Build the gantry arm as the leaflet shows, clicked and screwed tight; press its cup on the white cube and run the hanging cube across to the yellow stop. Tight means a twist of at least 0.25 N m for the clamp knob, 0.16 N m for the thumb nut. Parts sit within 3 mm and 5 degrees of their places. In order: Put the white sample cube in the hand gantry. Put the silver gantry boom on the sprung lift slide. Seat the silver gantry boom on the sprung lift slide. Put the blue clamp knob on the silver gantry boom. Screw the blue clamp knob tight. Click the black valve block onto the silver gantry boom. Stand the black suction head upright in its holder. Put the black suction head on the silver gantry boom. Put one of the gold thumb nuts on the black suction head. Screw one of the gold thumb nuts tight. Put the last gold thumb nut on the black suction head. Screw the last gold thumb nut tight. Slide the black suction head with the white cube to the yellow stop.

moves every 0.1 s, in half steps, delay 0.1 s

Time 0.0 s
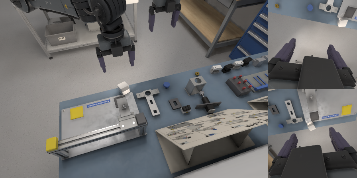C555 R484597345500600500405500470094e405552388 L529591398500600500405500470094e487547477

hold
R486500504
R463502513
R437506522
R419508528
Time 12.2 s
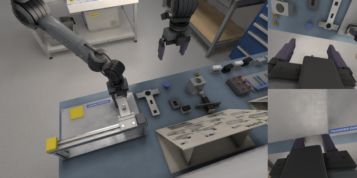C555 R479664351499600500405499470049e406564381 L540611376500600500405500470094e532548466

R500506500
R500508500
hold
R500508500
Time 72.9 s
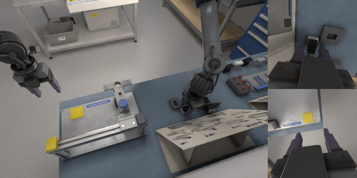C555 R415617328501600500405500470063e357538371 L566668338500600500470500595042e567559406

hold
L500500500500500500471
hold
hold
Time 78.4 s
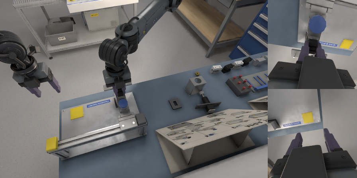C555 R415616328501600500405500470063e357538371 L483628336499600500405499469021e533565412

hold
hold
hold
hold
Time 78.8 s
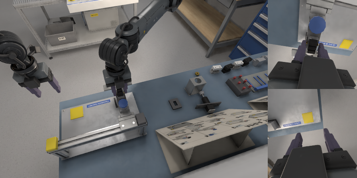C555 R415617328501600500405500470063e357538371 L484627336499600500405499469035e533565412

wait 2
L500472500
L507450501500500500516
L537462502
L571488505500502500500
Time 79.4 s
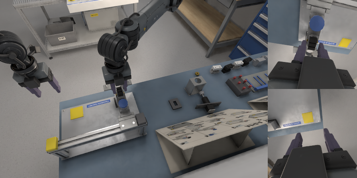C555 R415616328501600500405500470063e357538371 L485621336499600499405499469035e535565413

L594512506498504499500
L598530504498504499500
L598538504498504499500
L600538505498504499500
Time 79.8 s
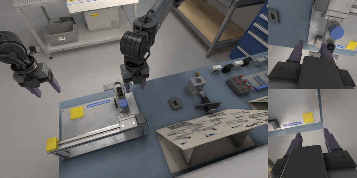C555 R415617328501600500405501470063e357538371 L508625337500600499404499472051e539565423

L601538504498504499500
L600538503498504499500
L598538504498504499500
L600536505498504499500
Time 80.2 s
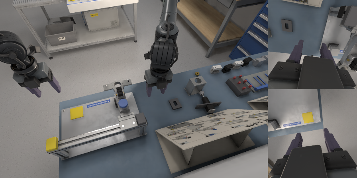C555 R415617328501600500405500470063e357538371 L527633338500600498403499475051e537564428

L601536504498504499500
L600536503498504499500
L598538504498504499500
L600538503
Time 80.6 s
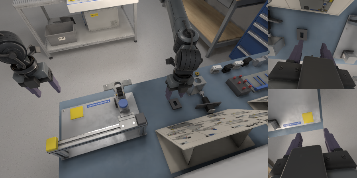C555 R415617328501600500405500470063e357538371 L549641339500600497402499478051e537564427

L600536503498504499500
L601536504
L603536505498504499500
L601536504498504499500
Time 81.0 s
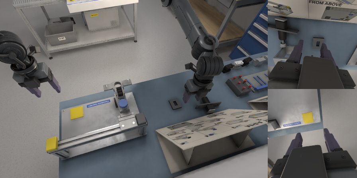C555 R415617328501600500405500470063e357538371 L572649340500600496402500481051e542565420

L598536504498504499500
L594534503
L576526503500502500500
L553518502498502499500
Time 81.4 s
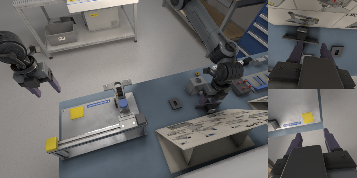C555 R415617328501600500405500470063e357538371 L592657340500600495401500483051e553563412

L527510502
hold
hold
hold
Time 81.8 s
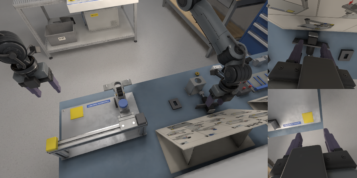C555 R415617328501600500405500470063e357538371 L598659341501600495401500484051e555563411

L500518497
L500536494502500501500
L501542496
L501540496
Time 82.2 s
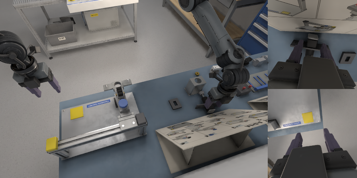C555 R415617328501600500405500470063e357538371 L598665340500600496401499484051e558562406

L500538500
L500530500
L500516500
L500506500
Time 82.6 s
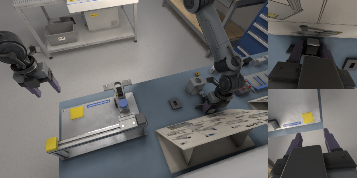C555 R415617328501600500405500470063e357538371 L598672340500600496401499484051e560560401

hold
L500500500501502498460
L500500500501502498460
L500500500500500500460
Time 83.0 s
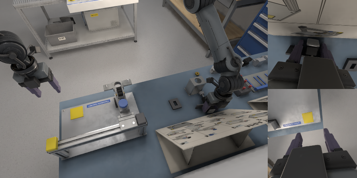C555 R415617328501600500405500470063e357538371 L598672340501600496401500485042e560560401

L500500500500498500460
L500500500500500500466
hold
hold
hold
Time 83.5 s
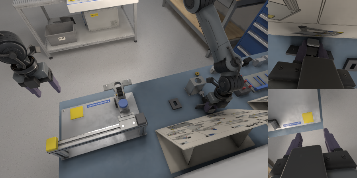C555 R415617328501600500405500470063e357538371 L598672340501600496401500485032e560560401

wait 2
L501474498498500499500
L501446498497500497500
L501422498493500496500
L501404498490500494500
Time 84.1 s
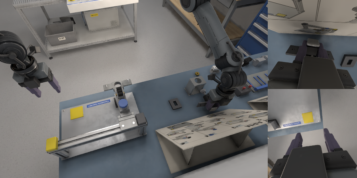C555 R415617328501600500405500470063e357538371 L598659339503600492401502485032e556563410

L503396497491500492500
L503398497491500492500
L502398494489500491500
L501400498485498490500
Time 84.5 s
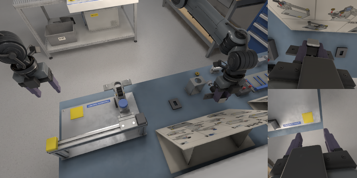C555 R415617328501600500405500470063e357538371 L598639339509598485401507485032e548564421

L497414510469498487500
L489432525453496484500
L481456539439496483500
L477476543429496479500
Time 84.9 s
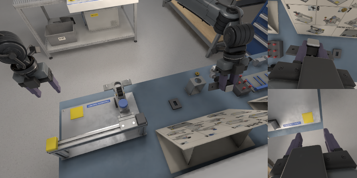C555 R415617328501600500405501470063e357538371 L595623345522583449403512478032e535561440

L477484549426496479500
L479482553427498481500e419460562
L478480554429498482500e438468537
L475482558429498485500e467478524
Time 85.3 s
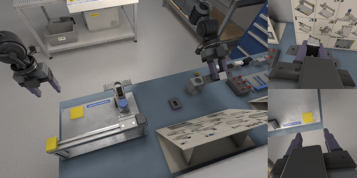C555 R415616328501600500405500470063e357538371 L590619356532541415405511469032e518553456

L469486568430502491500
L466490578433506496500
L474506562452504499500
L489526532474502499500
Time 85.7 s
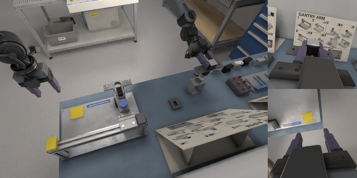C555 R415617328501600500405500470063e357538371 L584619370531502405405500469032e522551460

L496526505
L500512500
hold
hold
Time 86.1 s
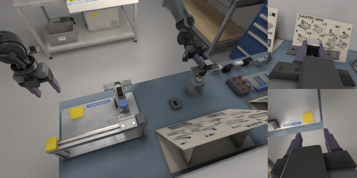C555 R415617328501600500405500470063e357538371 L584622371530500405405500470032e526553458

L500512497
L500526497
L501530498
L500528500
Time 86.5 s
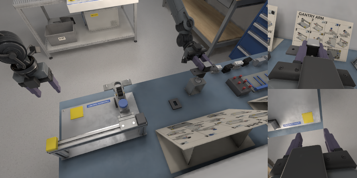C555 R415617328501600500405500470063e357538371 L584627370530500405405500470032e529554456

L500526500
L500524500
hold
L500504500
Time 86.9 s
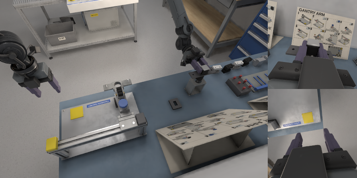C555 R415617328501600500405500470063e357538371 L584631370530500405405500470032e532556453

L500500500
hold
L501500498
L502514501
L503526503
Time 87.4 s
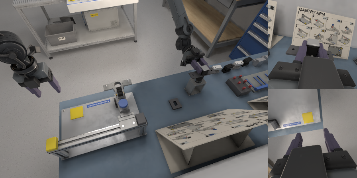C555 R415617328501600500405500470063e357538371 L584632370530500405405500470032e533556452

L504532501
L501534498
L498536499
L500536500
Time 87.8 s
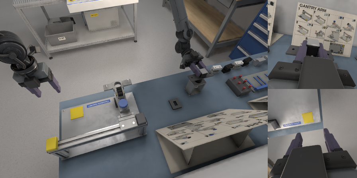C555 R415617328501600500405500470063e357538371 L584640370530500405405500470032e540559446

L501532498
L501528498
L500516500
hold
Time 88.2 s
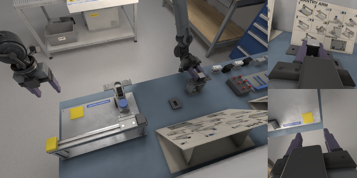C555 R415617328501600500405500470063e357538371 L584645370530500405405500470032e546561439

hold
hold
L500502500500498500512
hold
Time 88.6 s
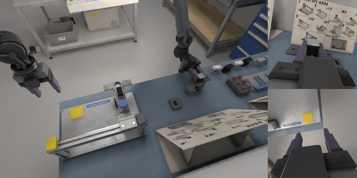C555 R415617328501600500405500470063e357538371 L584646370530500405405500470032e546561439

hold
hold
hold
hold
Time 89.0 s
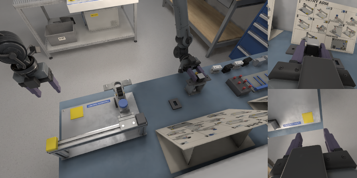C555 R415617328501600500405500470063e357538371 L584646370531500405405500469044e546561439

hold
hold
L491498526
L483498551503500500500
L476498569516500506500
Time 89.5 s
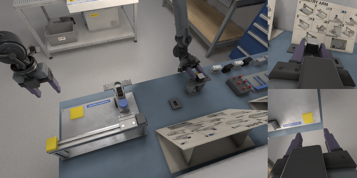C555 R415617328501600500405500470063e357538371 L582646378531503405405500469044e544560443

L477494562531502510508
L487490534541502513500
L501486498545500515500
R500500497499500502500 L507484482548500514500
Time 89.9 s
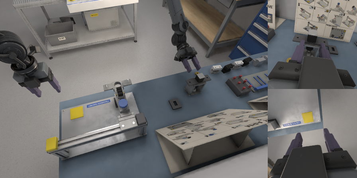C555 R415617328501600500405500470063e357538371 L580644383529531409405500470048e526552460

R500500500 L508482481556500518500e460462545
R502500501 L511478481566500521500e509460555
L509474476572500524500e561468551
L508472475570500525500e612482534
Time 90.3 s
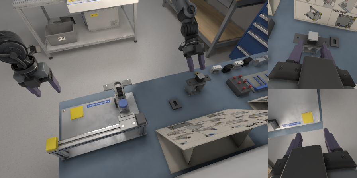C555 R415617328500600499405500470063e357538371 L582638378518577439405499470052e527544470

L504474483563500521500e623498506
L505480488552500515500e592514478
L502488494534500510500
L503494497515500504500
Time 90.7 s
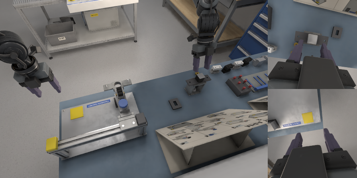C555 R415617328500600499405500470063e357538371 L583634376511594467405500469052e546545469

hold
hold
hold
L500518494
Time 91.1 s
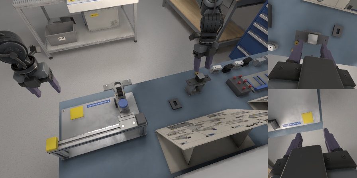C555 R415617328500600499405500470063e357538371 L583635376510594468405500469052e547546468

L501536490
L502540486
L506538487
L505534488
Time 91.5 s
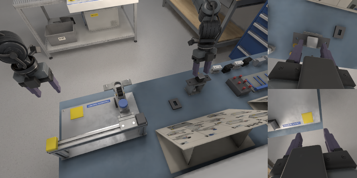C555 R415617328500600499405500470063e357538371 L584643373510594468405500469052e548549463

L503528490
L502516494
hold
hold
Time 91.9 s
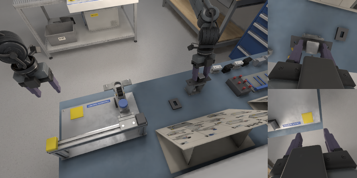C555 R415617328500600499405500470063e357538371 L584646372510594468405500469052e549550461

L499500502500500500460
L500500500500500500460
L500500500500500500460
hold
L500500500500500500460
L500500500500500500467
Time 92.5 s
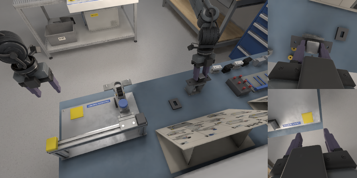C555 R415617328500600499405500470063e357538371 L584646372510594468405500469032e549550461

hold
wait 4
L500474500
L500444500
L501418498
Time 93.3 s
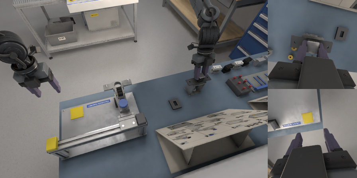C555 R415617328500600499405500470063e357538371 L584640372510594468405500469032e548549463

L498402499
L496396499
L487400497
L464414490
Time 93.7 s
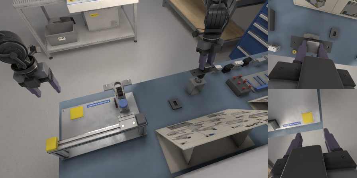C555 R415617328500600499405500470063e357538371 L582619372510594468405500469032e547546467

L435430484
L415452480
L406470478
L409480478
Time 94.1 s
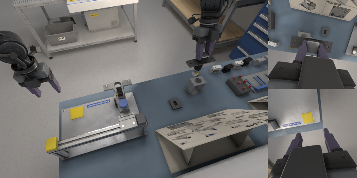C555 R415617328500600499405500470063e357539371 L568608369510594468405500469032e541546468

L416480479e551472527
L426482485e614466517
L441486490e631472493
L445488488e630482463
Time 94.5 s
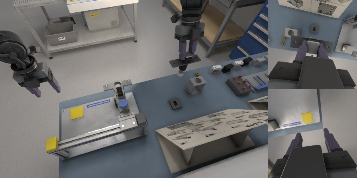C555 R415617328500600499405500470063e357539371 L549604364510594468405500469032e560540470

L448488488499502502500e637484430
L451490490e638484401
L455490491e615488385
L453492494e584490388
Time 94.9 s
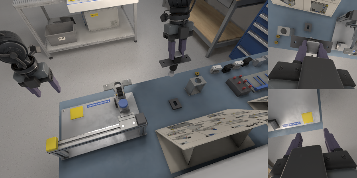C555 R415617328500600499405500470063e357539371 L538601362510594468405500470032e589537449

L457492495e556494399
L455490494e527504415
L434488489502500501500e501526412
L410482482e473546404
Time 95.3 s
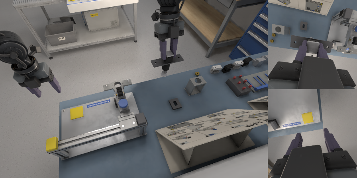C555 R415617328500600499405500470063e357539371 L528600361510594468405500470032e597538428

L397478476500500500500e447560408
L393476478e428564421
L396478481e419560429
L397478479e412552434
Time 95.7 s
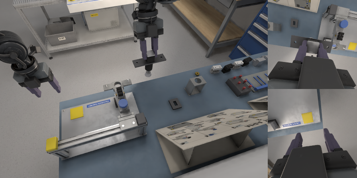C555 R415617328500600499405500470063e357539371 L506595356510594468405500470032e583551409

L399478478
L400480479
L410506482
L429538485
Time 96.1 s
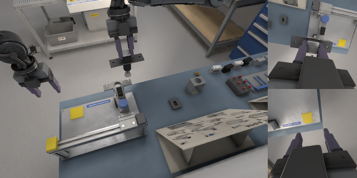C555 R415617328500600499405500470063e357539371 L486592352510594468405500470032e563559397

L458552491
L484550497
L500532500
L504512501
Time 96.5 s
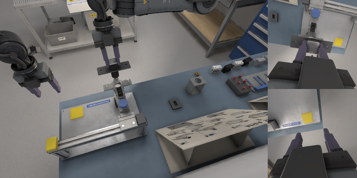C555 R415617328500600499405500470063e357539371 L479602350510594468405500470032e560559394

hold
hold
L499512502498500499500
L499526502497500497500
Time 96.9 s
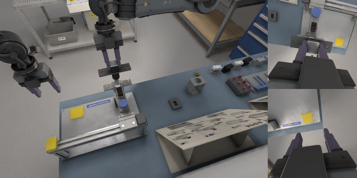C555 R415617328500600499405500470063e357539371 L479603350510594468405500470032e560559394

L500532500
L500530500
L500528500
L500526500
